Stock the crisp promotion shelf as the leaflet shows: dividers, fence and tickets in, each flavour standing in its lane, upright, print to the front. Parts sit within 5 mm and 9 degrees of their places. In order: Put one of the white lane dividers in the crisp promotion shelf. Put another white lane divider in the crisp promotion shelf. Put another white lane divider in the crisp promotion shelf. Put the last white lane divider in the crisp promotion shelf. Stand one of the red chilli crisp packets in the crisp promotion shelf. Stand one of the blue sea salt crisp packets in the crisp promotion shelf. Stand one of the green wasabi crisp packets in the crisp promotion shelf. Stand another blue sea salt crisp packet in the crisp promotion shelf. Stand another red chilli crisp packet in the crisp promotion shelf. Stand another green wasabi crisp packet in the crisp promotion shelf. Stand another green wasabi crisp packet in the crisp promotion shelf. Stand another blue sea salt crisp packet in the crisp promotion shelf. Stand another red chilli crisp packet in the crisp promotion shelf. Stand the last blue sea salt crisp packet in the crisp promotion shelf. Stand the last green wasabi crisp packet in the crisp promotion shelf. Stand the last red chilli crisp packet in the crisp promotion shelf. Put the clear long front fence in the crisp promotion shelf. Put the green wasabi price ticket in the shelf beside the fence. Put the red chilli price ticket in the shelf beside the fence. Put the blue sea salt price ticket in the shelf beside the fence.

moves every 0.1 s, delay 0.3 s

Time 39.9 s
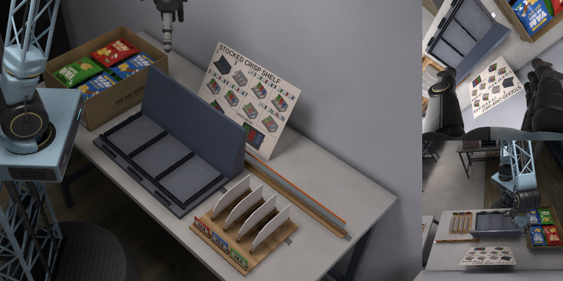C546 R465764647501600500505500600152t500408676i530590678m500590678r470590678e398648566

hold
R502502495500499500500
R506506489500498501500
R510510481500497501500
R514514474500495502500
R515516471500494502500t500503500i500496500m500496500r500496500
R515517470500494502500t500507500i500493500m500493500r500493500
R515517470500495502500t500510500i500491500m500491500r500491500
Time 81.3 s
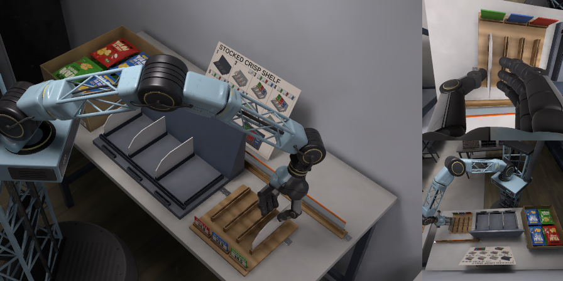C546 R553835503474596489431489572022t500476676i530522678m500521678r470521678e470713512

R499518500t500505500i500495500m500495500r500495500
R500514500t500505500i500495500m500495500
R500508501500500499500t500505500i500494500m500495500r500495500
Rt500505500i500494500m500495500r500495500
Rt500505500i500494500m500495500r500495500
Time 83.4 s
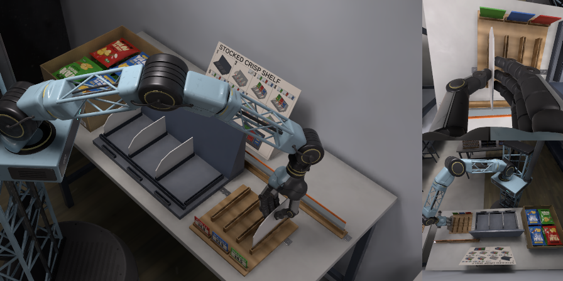C546 R552835504475596488431491572000t500487676i530509678m500509678r470509678e470713513

R458482536
R455487538
R453491539
R453493538
R453496538
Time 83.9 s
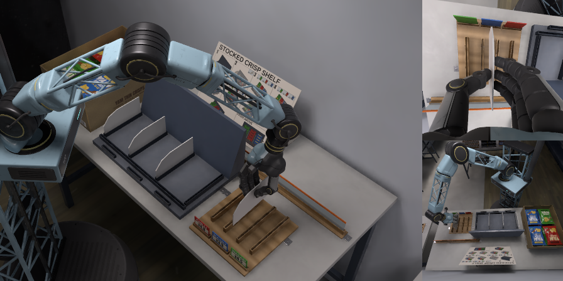C546 R534825520476596488431491572000t500487676i530509678m500509678r470509678e460693518

R454501539
R457507536e488485519
R463513532
R474518523
R484520514
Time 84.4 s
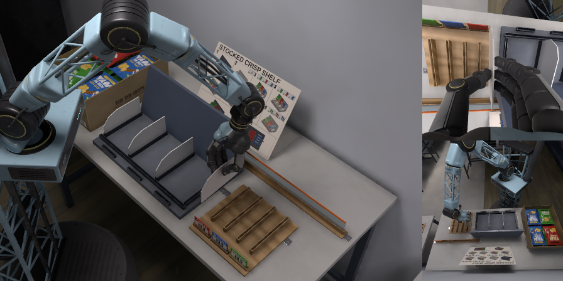C546 R509824541476596488431491572000t500487676i530509678m500509678r470509678e448677527

R492519507
R497517502
R500511500
R500505500
hold
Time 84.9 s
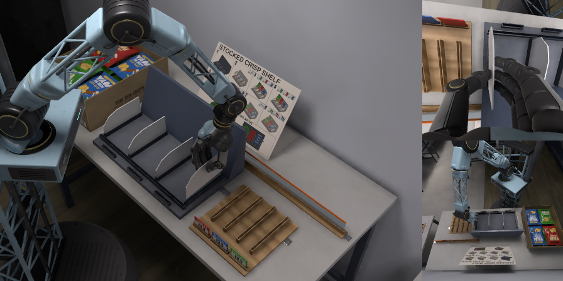C546 R498834550475596488431491572000t500487676i530509678m500509678r470509678e449677533

hold
hold
hold
hold
R501500499
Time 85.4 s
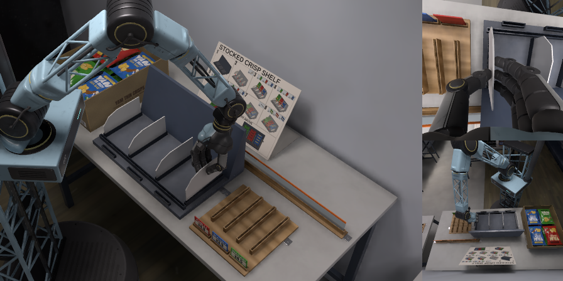C546 R498836550475596489431491572000t500487676i530509678m500509678r470509678e450679533

R501502499501501501500
R501503499501502501500
R501503499
R500503499500502500500
R500504499m500497499r500496498
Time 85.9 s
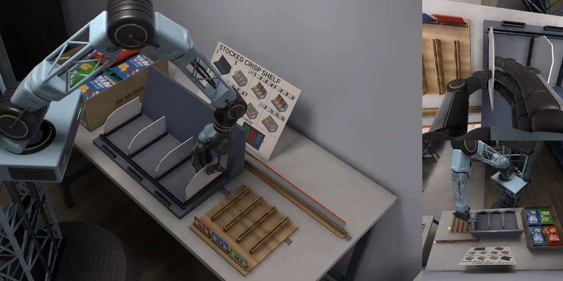C546 R498837550474596489431490572000t500487676i530509678m500509678r470509678e451679532

R501504499501501501500
R500504500
R500505500500500500500
R500506500
R500506500
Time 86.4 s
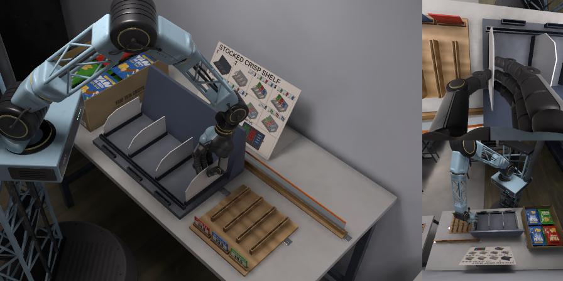C546 R499839550473596491434488574000t500487676i530509678m500509678r470509677e452681531

R500505500
R500505500
R500505500
R500505500
R500505500
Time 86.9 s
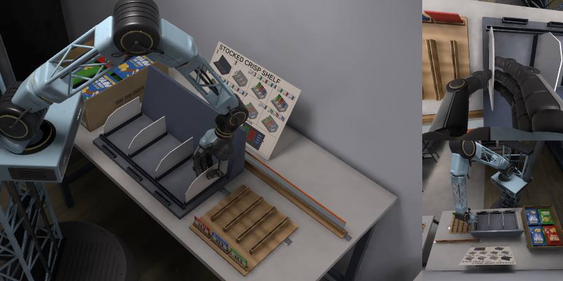C546 R499842550473596491434488574000t500487676i530509678m500509678r470509677e454683531

R500504500
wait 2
Rt500504498i500498499m500498499r500498499
R500501500t500499500i500499500m500499500r500499500
Ri500501500m500501500r500501500
Rt500499500
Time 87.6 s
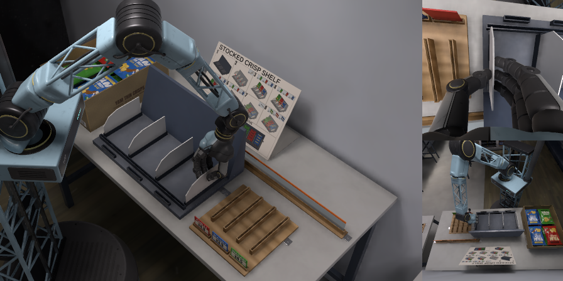C546 R499844550473596491434488574000t500487676i530509678m500509678r470509677e455684532

Rt500499500i500501500m500502500r500501500
Rt500499500i500502500m500502500r500502500
Rt500495500i500505500m500505500r500505500
Rt500493500i500508500m500507500r500507500
Rt500495500
hold
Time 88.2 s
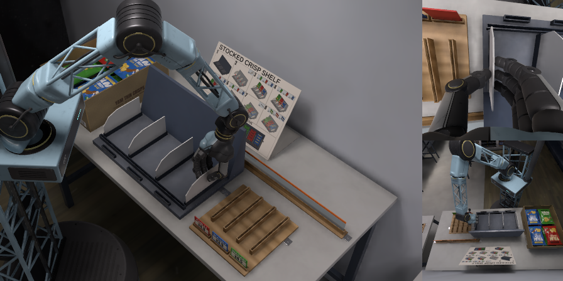C546 R499844550473596491434488574003t500485676i530511678m500511678r470511678e455684532

hold
hold
hold
hold
R499499500
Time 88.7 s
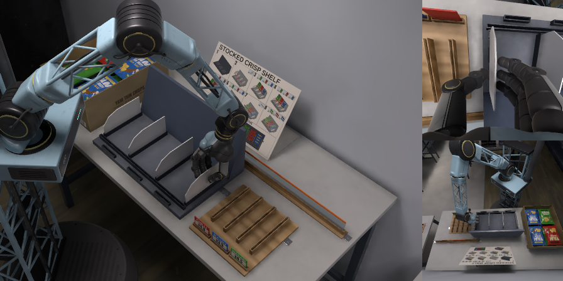C546 R499844550473596491434488574015t500480676i530518678m500518678r470518678e455684532

R499494500
R500488500
R500483500
R500480500t500498500i500501500m500502500r500502501
R500481500t500495500i500505500m500505500r500506501
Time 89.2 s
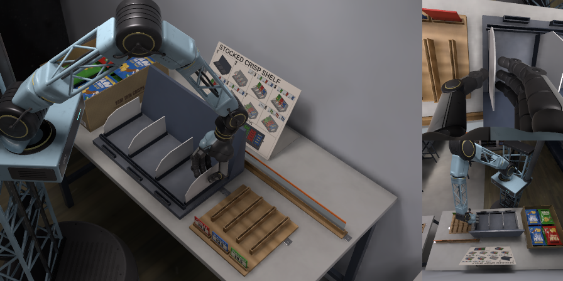C546 R499843550473596491434488574015t500479676i530519678m500518678r470518678e455684532

R500486500t500492500i500508500m500509500r500509500
R500493500t500489500i500511500m500511500r500511500
Rt500488500i500512500m500512500r500511500
Rt500488500i500512500m500511500r500512500
Rt500488500i500511500m500511500r500512500
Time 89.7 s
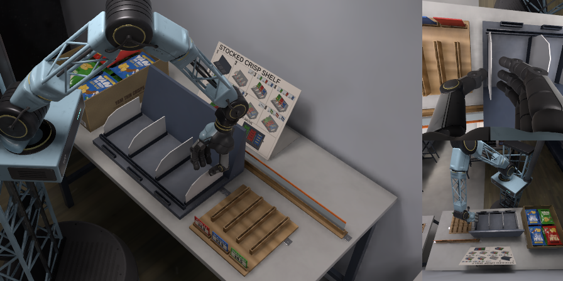C546 R499834550473596491434489574024t500476676i530523678m500523678r470523678e450678531

Rt500488500i500511500m500511500r500512500
Rt500488500i500511500m500512500r500511500
Rt500487500i500512500m500512500r500511500
Rt500487500i500512500m500512500r500512500
R500499500t500487500i500512500m500512500r500512500
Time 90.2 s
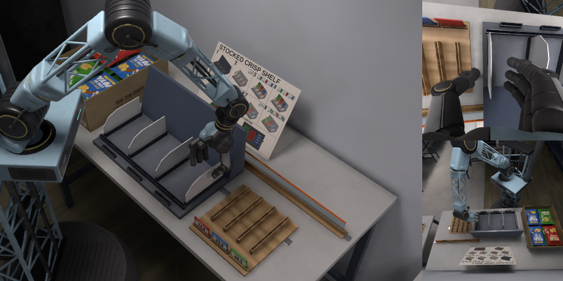C546 R499834550473596491434488574057t500459676i530540678m500540678r470540678e450678531

R500497500t500487500i500512500m500512500r500512500
R500493500t500488500i500512500m500512500r500512500e500493502
R500489500t500488500i500512500m500511500r500511500e501488502
R500485500t500488500i500511500m500511500r500511500e501484501
R500482499t500488499i500510499m500511499r500511499e500482500
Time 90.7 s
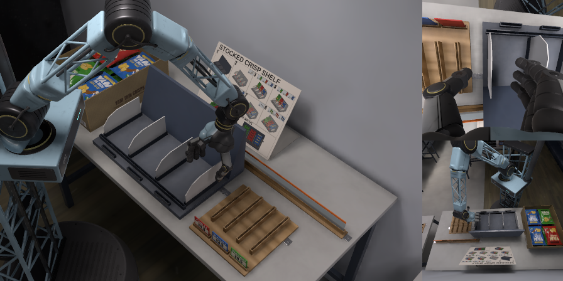C546 R499833550473596491434488574094t500441676i530558679m500558678r470558678e449678531

R500478500t500490499i500507499e499479500
R500474500m500504500e497476500
R500475500t500497500e498477500
R500479500t500499500e500479500
R500481500e501480500
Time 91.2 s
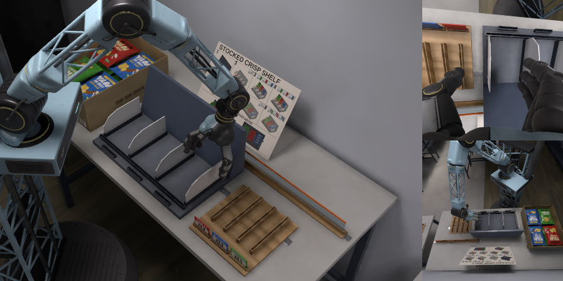C546 R499824550473596491434488574126t500425676i530574678m500574678r470574678e449669531

R500480500e500480500
R499479500e499480500
R500480500e500480500
R500480500e500480500
R500480500e500480500
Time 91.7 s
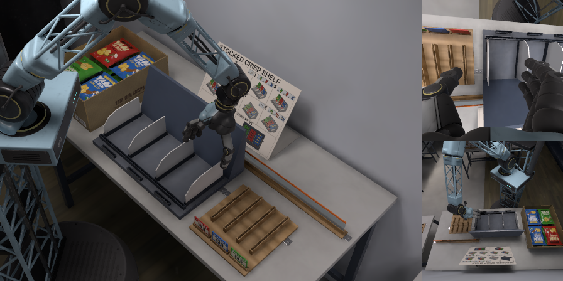C546 R499812550473596491434488574131t500422676i530575678m500576678r470575678e449657531

R500481500e501481500
R500481499e501481500
R500482499e501481500
R500480500e500480500
R500479500e500480500
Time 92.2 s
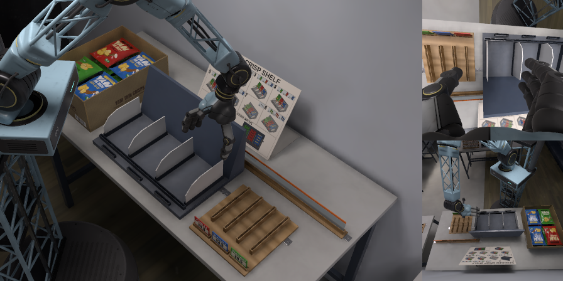C546 R499801550473596491434488574131t500422676i530575678m500576678r470575678e449646531

R500479500e499479500
R500480500e500480500
R500480500e500480500
R500480500e500480500
R500480500e500480500
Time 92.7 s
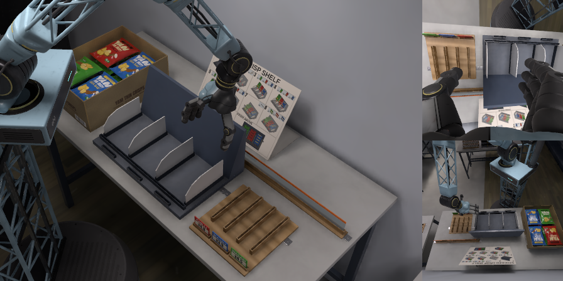C546 R499790550473596491434488574131t500422676i530575678m500576678r470575678e449635531

R499481500e500480500
R499480500e500480500
R500480500e500480500
R500480500e500480500
R500481500e501481500
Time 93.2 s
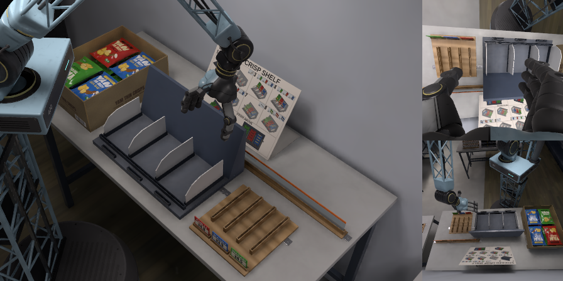C546 R499779550473596491434488574131t500422676i530575678m500576678r470575678e449624531

R500481500e501481500
R500483500e502482500
R500487500e503484500
R500491500e502489500
R500495500e500495500
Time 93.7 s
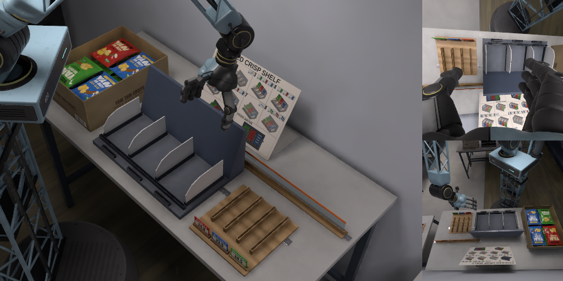C546 R499768550473596491434488574131t500422676i530575678m500576678r470575678e449613531

hold
hold
hold
B499500501
B490500510
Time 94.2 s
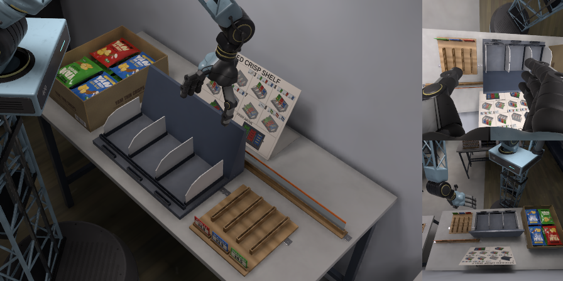C546 R499764550473596491434488574131t500422676i530575678m500576678r470575678e450608531

B474499524
B460499538
R494497503 B452498545
B450498548
B455498543
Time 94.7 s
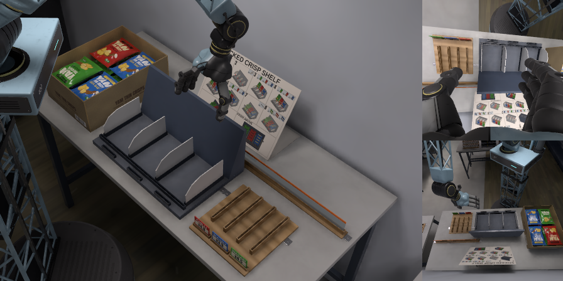C546 R492764557473596490430488571131t500422676i530575678m500576678r470575678e445608535

B466499531
B481500516
R503501497
hold
hold
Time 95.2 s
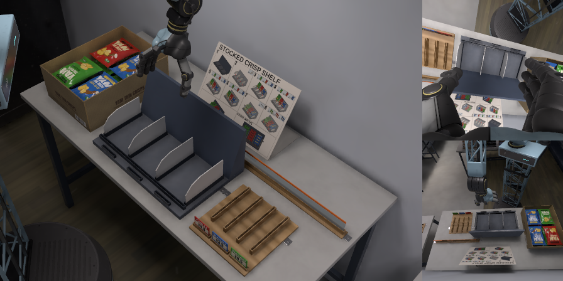C546 R463763579476596486420489559131t500422676i530575678m500576678r470576678e421608551

R498498501
hold
R501500500
hold
hold
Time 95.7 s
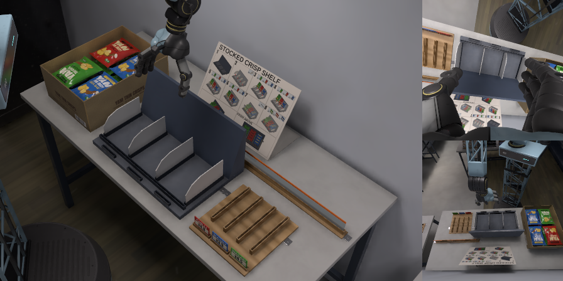C546 R463763579476596486420489559131t500422676i530575678m500576678r470576678e419608551

R499500501
R496503507
R493506515500501499500
R487510527501501498500
R482514537501501498500t500503500i500498500m500499499r500497500
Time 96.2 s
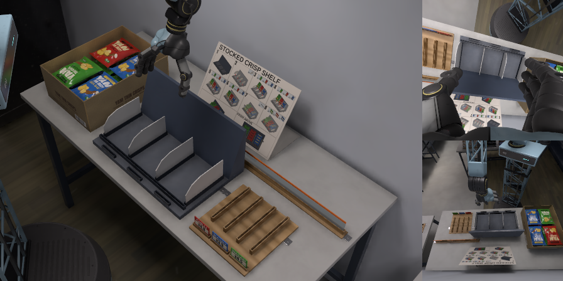C546 R464764579476596486420488559131t500422676i530575678m500576678r470576678e419608551

R478517545501502498500t500506500i500494500m500496499r500494500
R477519549501502497500t500509500i500491500m500493500r500494500
R476519551502502497500t500510500i500494500r500494500
R475519551502502497500t500507500i500494500m500494500r500494500
R475520550502502497500t500500501m500495500
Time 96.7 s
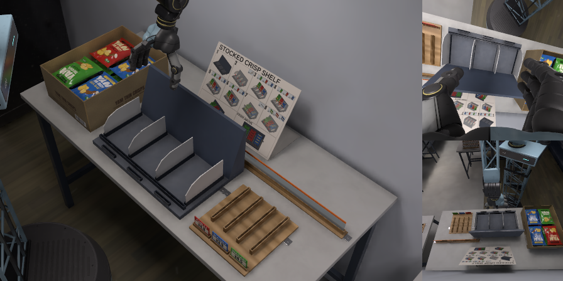C546 R455771598478597488422490561124t500425676i530572678m500573678r470572678e420610561

R476520550502502497500t500499500m500496500
R476519550502502497500t500501500
R475519550502502497500t500499500r500498501e491513542
R475519550502501497500t500503500i500497500m500497500r500497500
R475520551502501497500i500500501m500499500r500499500
